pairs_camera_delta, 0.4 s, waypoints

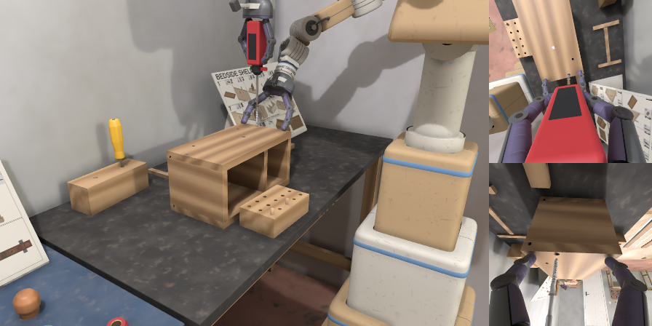R 54 -111 1041, -37 90 -24, 82 20 -53, 111, tips 0 -64 146, 0 64 146. L 30 -274 990, -3 93 35, -69 -27 67, 34, tips 0 23 144, 0 -28 145. Base. Camera 430, 0 -93 -36

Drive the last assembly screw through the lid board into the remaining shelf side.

R: position x=+4 y=+11 z=+6 rotation rx=+0.4 ry=+0.2 rz=-0.4 grip=-3 thumb thumb_x=+0 thumb_y=-3 thumb_z=+0 index index_x=+0 index_y=-5 index_z=+1 | L: position x=+0 y=+7 z=+3 rotation rx=+0.1 ry=-0.6 rz=+0.1 grip=-15 thumb thumb_x=+0 thumb_y=-43 thumb_z=-28 index index_x=+0 index_y=+61 index_z=-46 | base forward=+0 left=+0 turn_left=+0.0
